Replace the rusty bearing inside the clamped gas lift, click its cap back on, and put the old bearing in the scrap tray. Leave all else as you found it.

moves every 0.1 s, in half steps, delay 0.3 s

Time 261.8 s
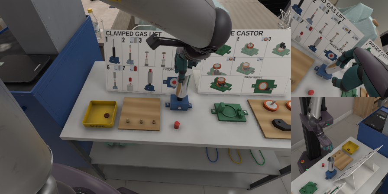C548 R527587349500600502507498600028t515526623i523569625m506569624r490540565l479539559e467484282

R514636470e570564590
R513628479
R511616485
R507594491
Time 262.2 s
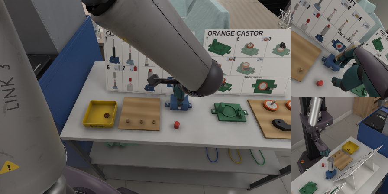C548 R528611340500600502507498600033t515523624i524571625m506571625r490540566l479539560e479492296

R504570494
R500544496
R499522498
R499508498
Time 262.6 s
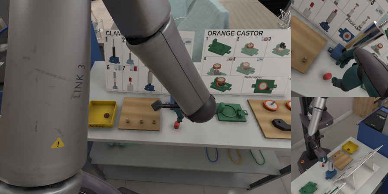C548 R529629338500600502507498600033t515523624i524571625m506571625r490540566l479539560e488503307

hold
hold
hold
R499520498t500504500i500499500m500499500l500500499
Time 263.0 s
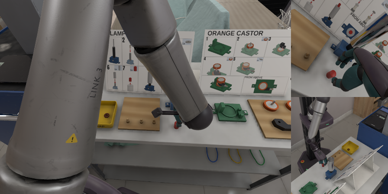C548 R529633338500600502507498600033t515523624i524571625m506571625r490540566l479539560e489505309

R501540497t500508499i500497500m500496499r500500498l500500498
R501552497t500503500i500499500m500499500r500499500l501500500
R501548497t500498500r500500501l500500501
R499532498r500500501l500500501
Rt500497500
